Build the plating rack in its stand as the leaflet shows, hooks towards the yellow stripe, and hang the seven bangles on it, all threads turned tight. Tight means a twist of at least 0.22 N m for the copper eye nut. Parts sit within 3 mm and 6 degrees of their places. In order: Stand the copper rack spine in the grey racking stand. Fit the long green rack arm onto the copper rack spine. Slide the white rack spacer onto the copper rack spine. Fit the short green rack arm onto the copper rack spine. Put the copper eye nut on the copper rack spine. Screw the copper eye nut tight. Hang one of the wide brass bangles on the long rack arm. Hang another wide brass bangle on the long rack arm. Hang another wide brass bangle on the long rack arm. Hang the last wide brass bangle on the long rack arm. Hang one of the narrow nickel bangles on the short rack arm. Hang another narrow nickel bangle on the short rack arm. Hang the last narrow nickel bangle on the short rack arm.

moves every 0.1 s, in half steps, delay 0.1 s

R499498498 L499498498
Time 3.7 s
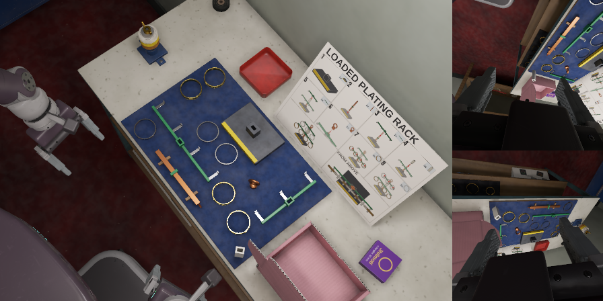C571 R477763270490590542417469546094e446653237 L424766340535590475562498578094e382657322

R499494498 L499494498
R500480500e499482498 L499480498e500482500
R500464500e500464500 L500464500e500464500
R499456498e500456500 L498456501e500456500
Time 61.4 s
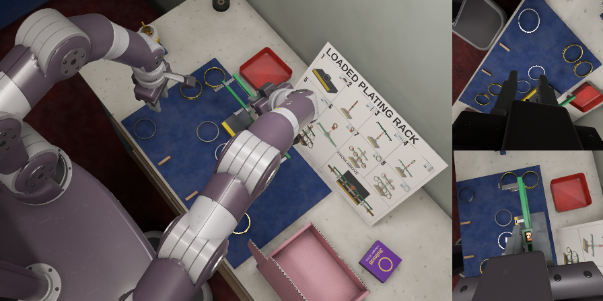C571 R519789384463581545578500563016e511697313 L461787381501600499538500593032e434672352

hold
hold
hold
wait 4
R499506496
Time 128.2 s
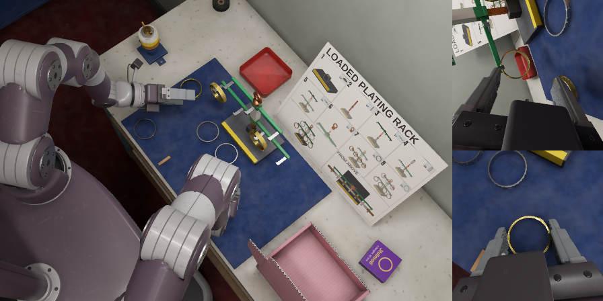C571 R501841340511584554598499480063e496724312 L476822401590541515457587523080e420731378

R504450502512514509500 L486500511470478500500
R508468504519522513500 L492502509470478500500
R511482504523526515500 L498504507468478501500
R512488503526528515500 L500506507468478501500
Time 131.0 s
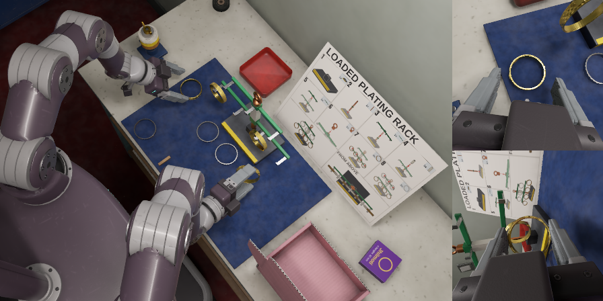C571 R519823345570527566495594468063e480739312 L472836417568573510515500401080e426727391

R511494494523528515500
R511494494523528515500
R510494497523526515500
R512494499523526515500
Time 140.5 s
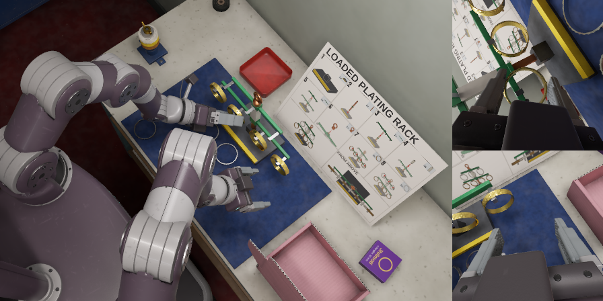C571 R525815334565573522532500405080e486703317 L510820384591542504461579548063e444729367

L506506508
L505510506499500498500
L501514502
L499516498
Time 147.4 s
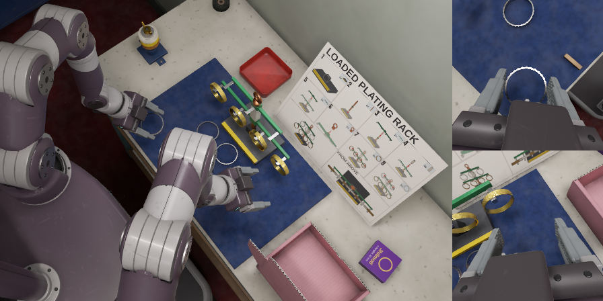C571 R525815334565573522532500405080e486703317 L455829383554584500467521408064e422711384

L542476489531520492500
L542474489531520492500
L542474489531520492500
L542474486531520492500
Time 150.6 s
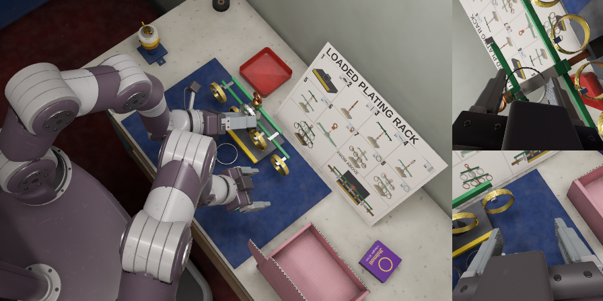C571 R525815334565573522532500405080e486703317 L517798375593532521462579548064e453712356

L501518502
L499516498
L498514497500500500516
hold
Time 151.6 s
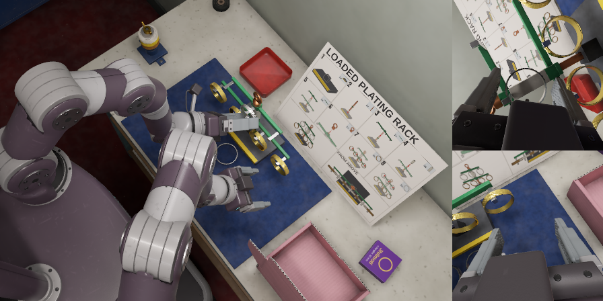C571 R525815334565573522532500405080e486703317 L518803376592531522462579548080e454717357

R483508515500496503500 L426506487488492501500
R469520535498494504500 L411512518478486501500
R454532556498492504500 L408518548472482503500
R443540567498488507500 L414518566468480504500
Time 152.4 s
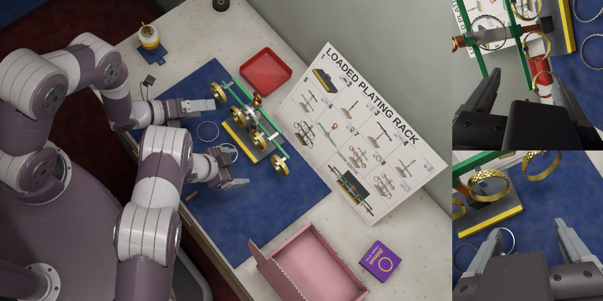C571 R510827353558577525541499409080e474714323 L488808388586542529453587512080e437715370

R456532552498490507500 L465508526468478504500
R471522534499494506500 L473506520471480504500
R486510515 L486502511482486503500
hold
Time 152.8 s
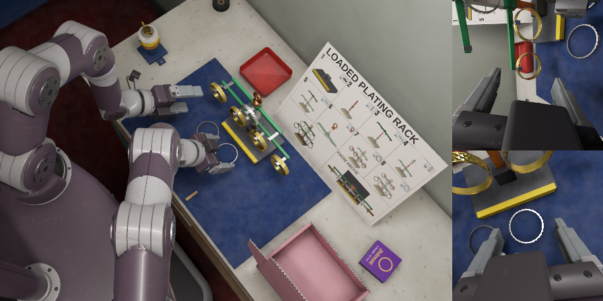C571 R500834364553580527547499412080e469722325 L480810395580551530451586484080e432712375

hold
hold
R515504504500498500497 L492502503487492502500
R530510510499498498500 L484504509472482503500
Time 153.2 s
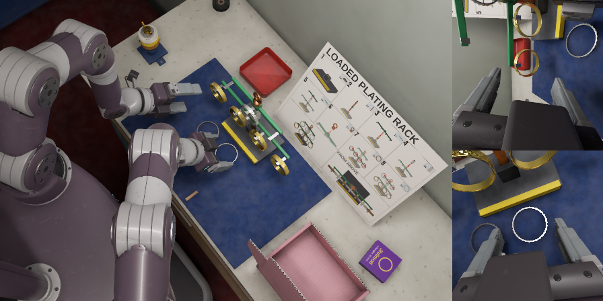C571 R500835365552580528548500412080e469723325 L479811395579553531451585481080e432711375

R525516507 L484502509468478504500
R511520502 L488502507468480504500
R504522499 L488502504470480503500
R506520501 L488502504471480501500
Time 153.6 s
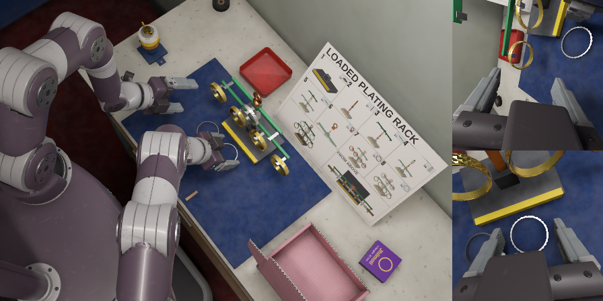C571 R504839367553580528548499413077e472727325 L477812398573561529453577456080e431707376

R506512501 L491502502481486501500
L497500500
hold
R498496497500500500475
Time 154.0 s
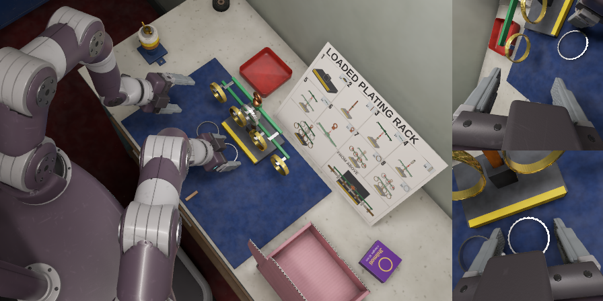C571 R505842367553580528548499413077e473731325 L475813399570566527458569441080e431705377

hold
R500498497
hold
hold
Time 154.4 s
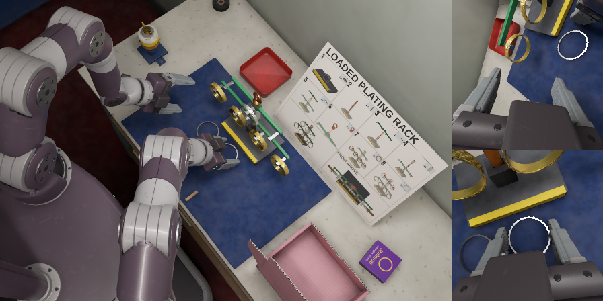C571 R505842367553580528548499413063e473730325 L475812398570566527458569441080e432705377

hold
R500470497503502500500 L494500499487492502500
R500444497506506501500 L490502503472484503500
R504444495514514502500 L486502505468478504500
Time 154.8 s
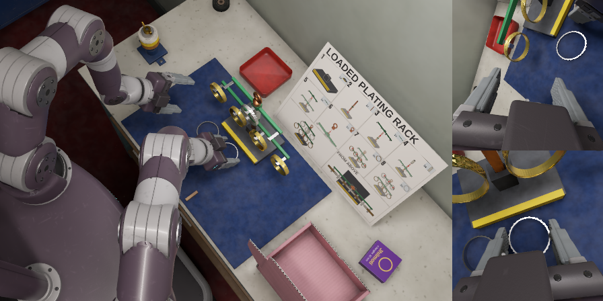C571 R505838367553580529548500412063e473728325 L474813399568569525459564435080e432705378

R508458491524520502500 L486502505468478504500
R510468490528524504500 L488500504470478503500
R508474491529526506500 L490502503468480504500
R508478491530526503500 L488502504468480504500
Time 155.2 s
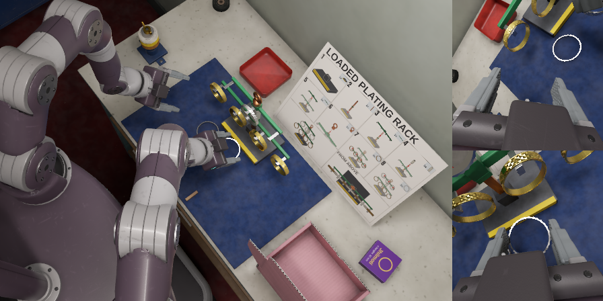C571 R507829366555576534534517407063e473720324 L472814400563575518471545416080e431702380

R508478491530526503500 L486502505469478505500
R510478490528526504500 L487502502469478505500
R510480490528524504500e497494500 L490500503470480503500e501498512
R510480490530524503500 L490500503470480503500
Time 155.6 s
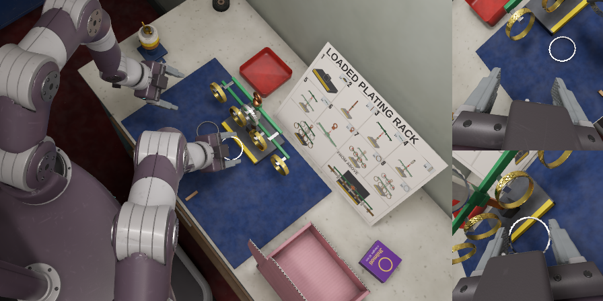C571 R509825365560570539515538409063e473718322 L469815401558581509484522404080e431699384

R509478488530526503500 L488502504470480503500
R510478490528526504500 L490504500475482503500
R510478490528524504500 L494504499484488502500
R510478490530524503500 L496502498493494500500
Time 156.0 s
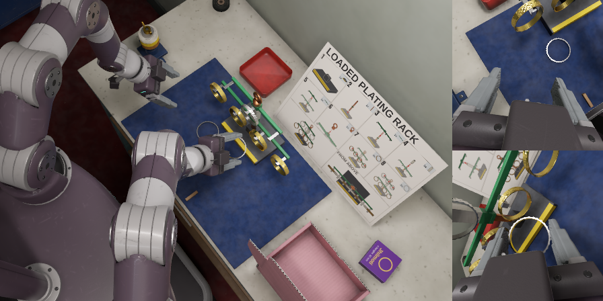C571 R511821363565563542497557418063e472717322 L467816402556583500497502400080e430699388

R509480488528526501500 L499498498
R509478488530526503500
R509478488528524504500
R509478488528524504500
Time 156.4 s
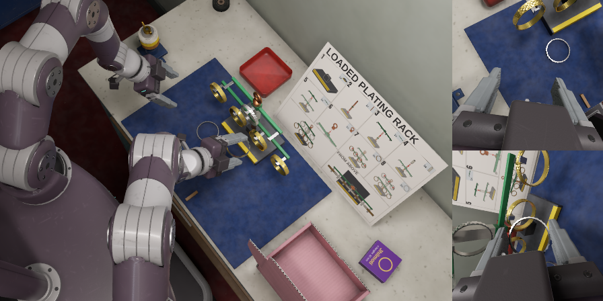C571 R513816361572556542482573434063e471717321 L467816403556583499498500400080e429700389

R509480488528526504500
R509480488530526503500
R510478490530526503500
R511478487528524504500
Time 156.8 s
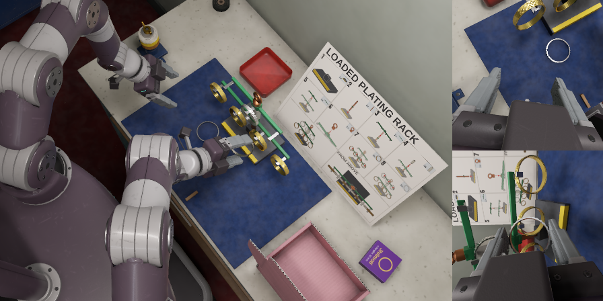C571 R515812359578549539469584456063e469717320 L467816403556583499498501400080e429700389

R509478486528524504500
R509478486530526503500
R509478488530526503500
R509480488527526503500
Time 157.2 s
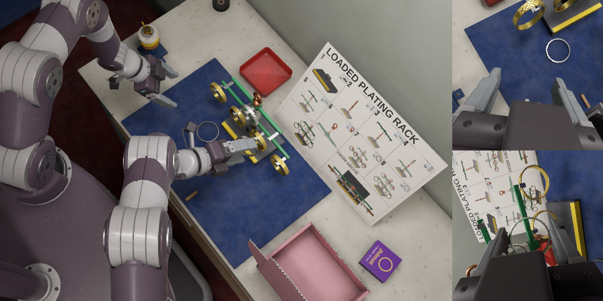C571 R517808357583544534460590482063e468716319 L467816403556583499498501400080e429700389

R508480487528524504500
R509480486530524503500
R509480486528526504500
R508480487528526504500
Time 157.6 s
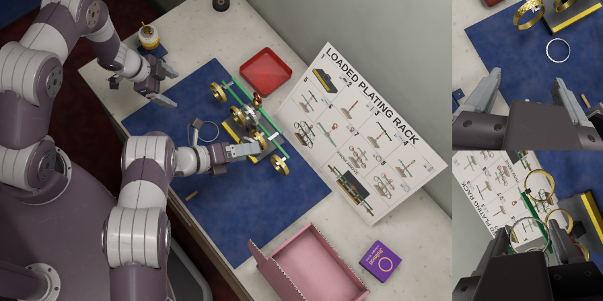C571 R519804355588539527457590509063e468715319 L467816403556583499498501400080e429700389

R508478487530526503500
R511480487530524503500
R514482492528524504500
R528484504522520503500
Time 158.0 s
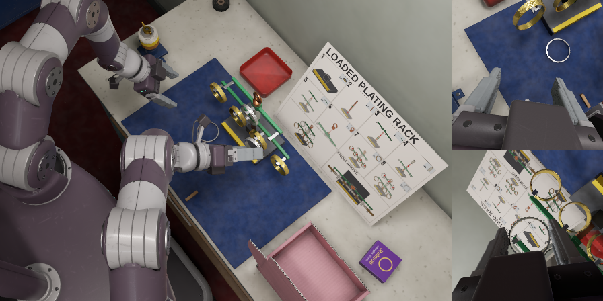C571 R521800353591537519458584536063e468713319 L467816403556583499498501400080e429700389

R541486519516514501500
R539492523508508501500
R529496519
R514498509
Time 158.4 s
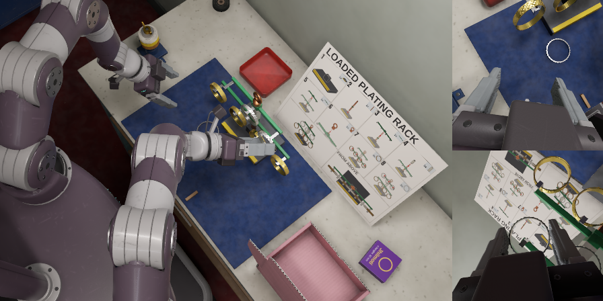C571 R529798357592537514461579548063e472714319 L467816403556583499498501400080e429700389

hold
R499496498
hold
R502498499
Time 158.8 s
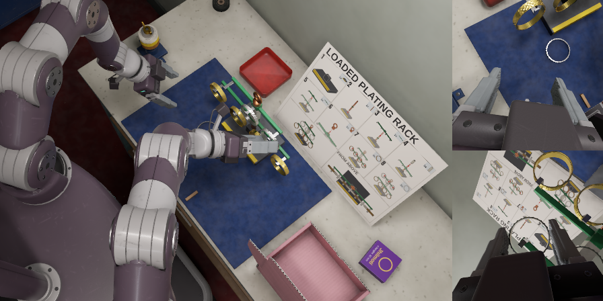C571 R530798358592537514461579548063e474714320 L467816402556583499498501400080e429700389

R506502501499500498500
R510506503
R508512501
R503516498
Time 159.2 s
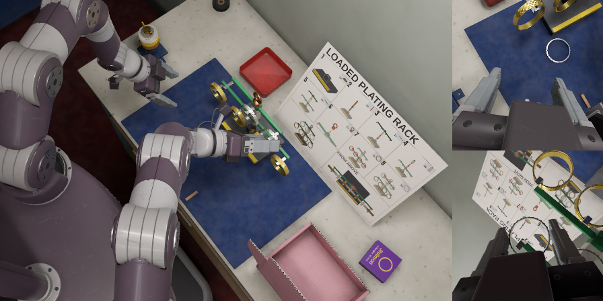C571 R531799359592536514462579547063e474716320 L467816403556583499498501400080e429700389

R500516497
R499514498500500500517
R499508498
R499502496
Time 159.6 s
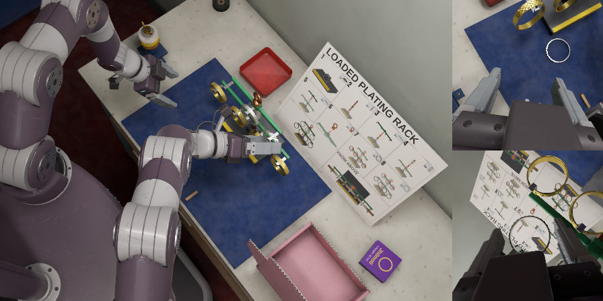C571 R531803359592536513462580547080e475720320 L467816403556583499498501400080e429700389

hold
hold
hold
hold
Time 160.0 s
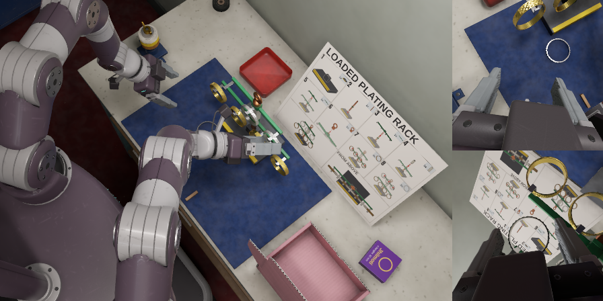C571 R531803359592536514462580547080e475720320 L467816403556583499498501400080e429700389

hold
R481498481 L517512483500504500500
R460498462 L535528467500508500500
R449496441502496506500 L552540452500512500500
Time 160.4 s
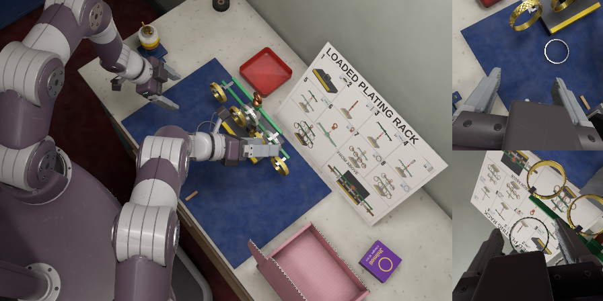C571 R529803357592536514462579547080e474719320 L470818400556583498496500400080e431701388

R451494427502490513500 L561546445500516500500
R461492424503484520500 L566552441500516500500
R473492430502482523500 L563550444502514499500
R480492443503480525500 L547540456502510499500
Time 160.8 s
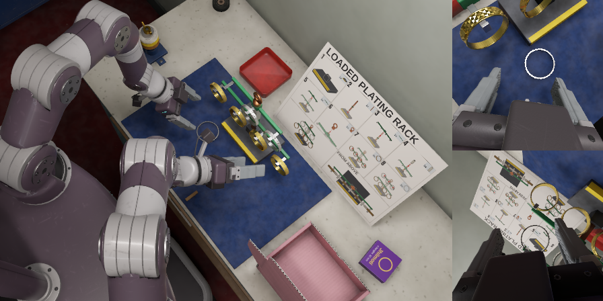C571 R519802343586546523449574544080e469709315 L482829389555583492485500401080e442711385

R484494455503482525500 L530528470500508500500
R490498473502488516500 L514514485
R494498489
hold
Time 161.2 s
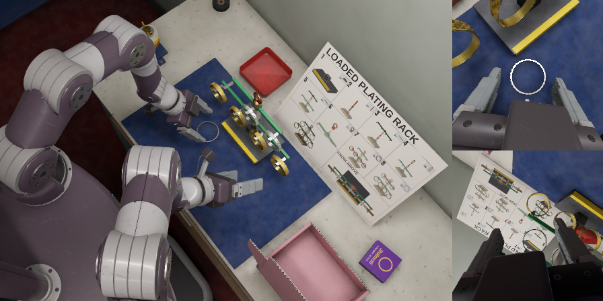C571 R516801335575557534434564539080e472699309 L488834384554583489480500402080e449718381

hold
R495498486501492512500 L512502493499500498497
R491498474504484522500 L523508488
R489498471505480526500 L519516489
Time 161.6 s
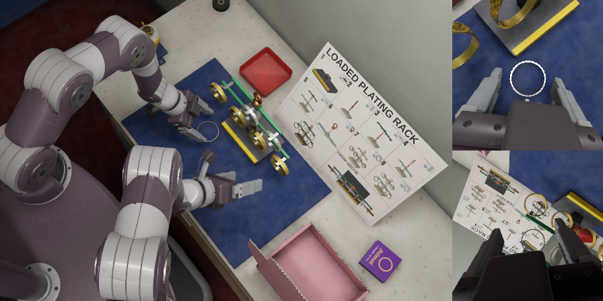C571 R515801334571561537429560537080e473698307 L489835384555583488480499402077e449718381

R489498476505478526500 L508520494
R489498481505478526500 L505522496
R489498486503480525500 L505522496
R493498490502486516500 L503514498
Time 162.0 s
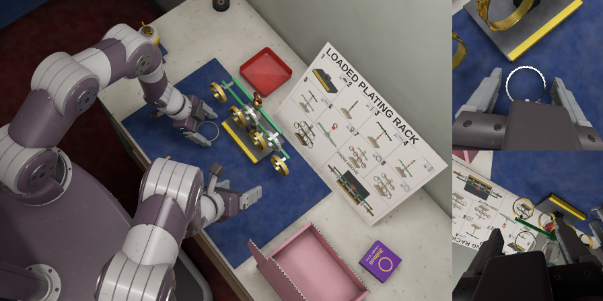C571 R513801330551571548414544527080e481691299 L492840383555583488480499402077e451723380

hold
hold
L498498497500498500475
hold
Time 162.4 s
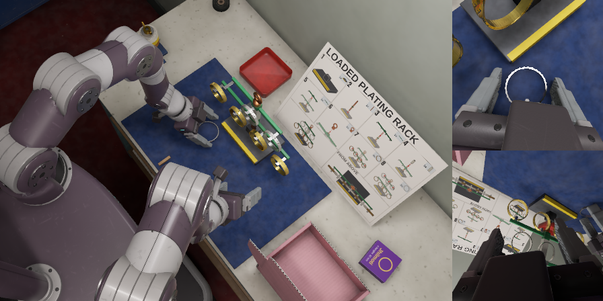C571 R512801329545573551411539523080e485689296 L492841383555583489480500402077e452725380

L499498498500500500500
hold
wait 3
R498498497
hold
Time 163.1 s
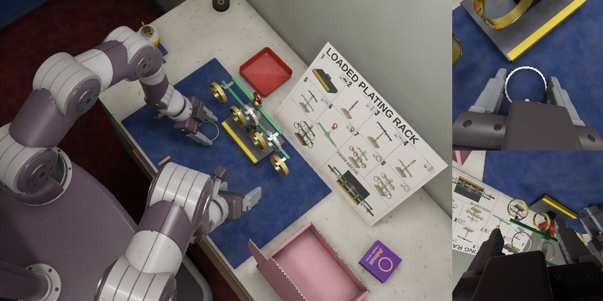C571 R512801329546573551411539523080e485689296 L492841383555583489481499402064e452725380

hold
hold
R495498494503492510500 L499470498502502499500
R491498487504484522500 L499444498506504498500
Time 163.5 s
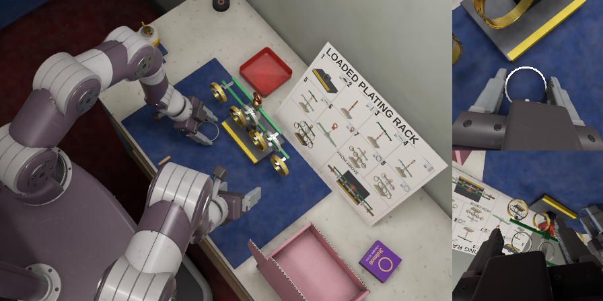C571 R512801329544574551410539522080e484689296 L492841383555583489481499402064e452725380

R491498484504482522500 L502442499518512497500
R493498488502486516500 L502454499528518494500
R496498491 L501464502531520492500
L500472503531520492500
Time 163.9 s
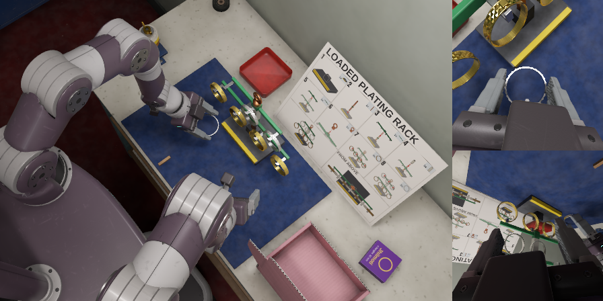C571 R510801327528578557404525513080e491687291 L492830383557582496472515405064e451715377

L501476504531520495500
L502476503531520495500e498486487
L501476502532520493500e496488488
L500478500532520493500
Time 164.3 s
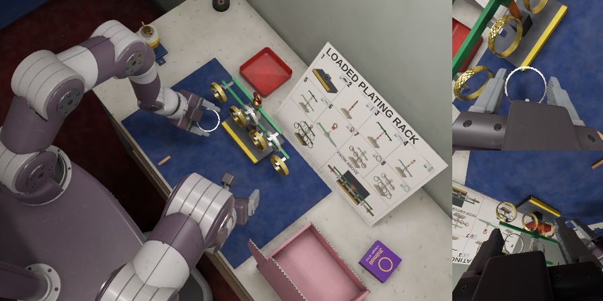C571 R510800327528578556404525513080e492686291 L492825384561579506459538417064e450711374

L501476502532520493500
R499498498 L501474502532520493500
L501474502532522493500
L501476502531522492500
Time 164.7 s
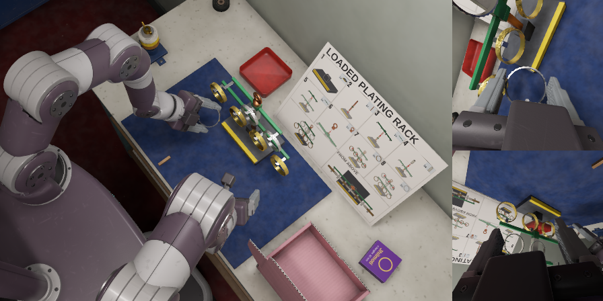C571 R510801327528578557404525513080e492686291 L492820385567573515450558436064e448709370

L501476502531520492500
L500474500532520493500
L500474500532520493500
L500474500531520492500
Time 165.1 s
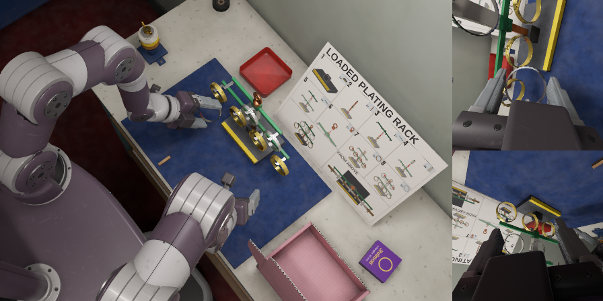C571 R510801327528578556404525513080e492686291 L493815386573565521446574460064e446708369

L502476499531520492500
L502476499532520493500
L500474500532520493500
L500472500531520492500
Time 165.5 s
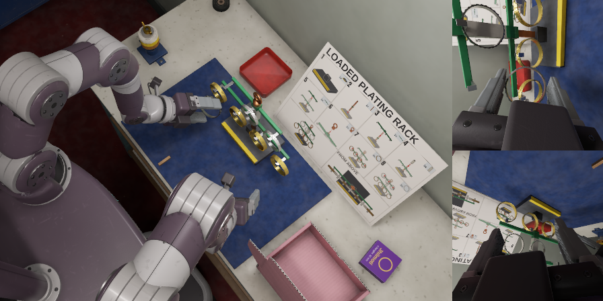C571 R510801327528578556404525513080e492686291 L493810386579556524445583487064e443708368

L502474499531520492500
L502474499532520493500
L500476497532520493500
L502474499531522492500
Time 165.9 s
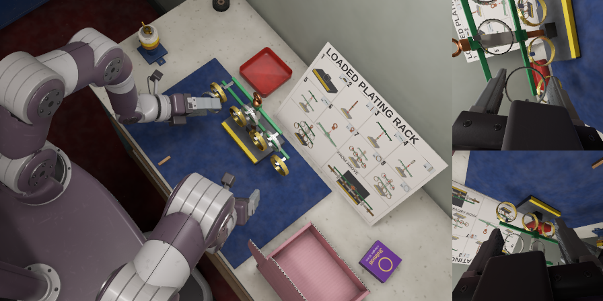C571 R510801327528578556404525513080e492686291 L493804386586546523450585515064e440709368

L502474499531522492500
L504474502530520493500
L521478515525516494500
L535484527519512496500
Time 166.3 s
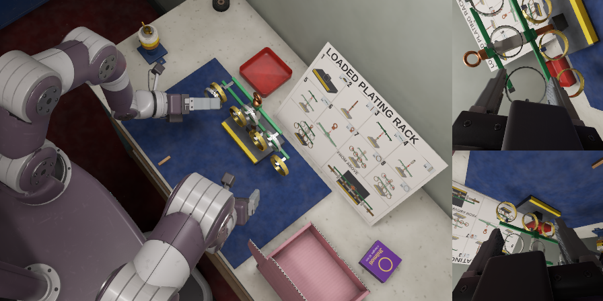C571 R510800327528578556404525513080e492686291 L494799387591537519459581541064e437710369

L537490527512506499500
L528496521
L514498509
L504496502
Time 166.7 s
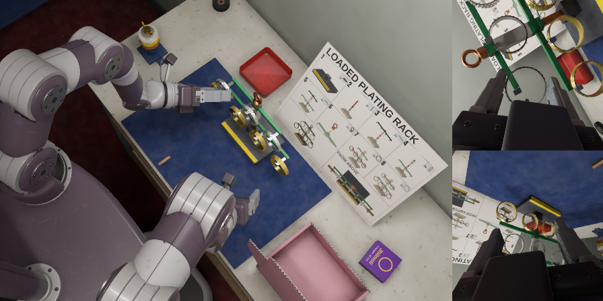C571 R510801327528578556404525513080e492686291 L502798393592534518462579548064e439711370

L499496498
hold
hold
hold
L507502502499502498500
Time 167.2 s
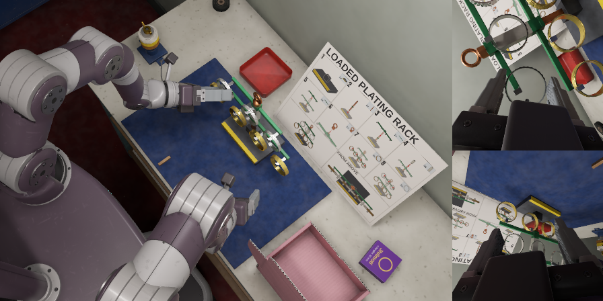C571 R510801327528578556404525513080e492686291 L502798393592534518461579548064e439711370

L514506505
L510512503499502498500
L503514500
L499514498
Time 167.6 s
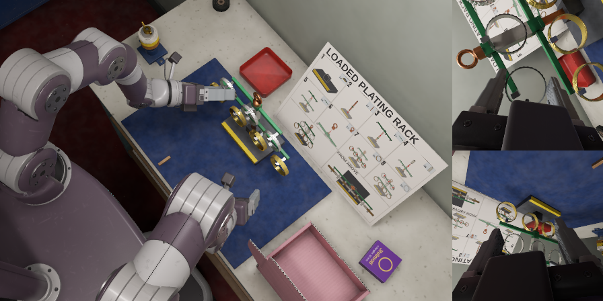C571 R510801327528578556404525513080e492686291 L504800394593533516463579548064e440713371

L498514497500500500516
hold
L499502498
hold
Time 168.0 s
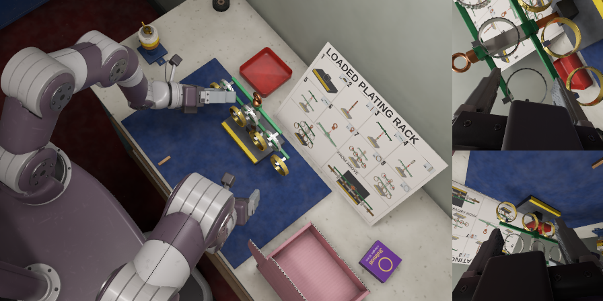C571 R510801327528578556404525513080e492686291 L504803394593533516463580548080e440716371

hold
hold
hold
hold
